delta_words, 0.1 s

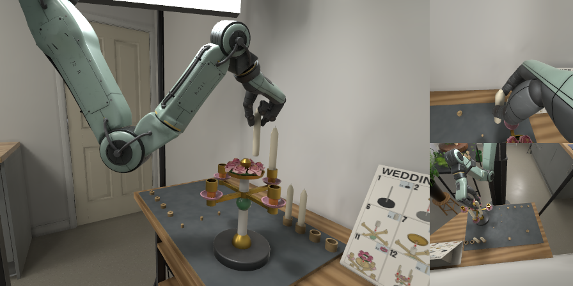R 130 48 669, -7 87 50, 98 -1 17, 6, tips 19 38 148, 21 73 150, 8 54 76, -14 51 67. Base. Camera 1277, 0 18 98, 100 -3 0

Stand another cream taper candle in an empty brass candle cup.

R left 51 down 9 near 4 cw 1 tipleft 1 close 6t501509498i501492497m500500500r500500500 B500500500
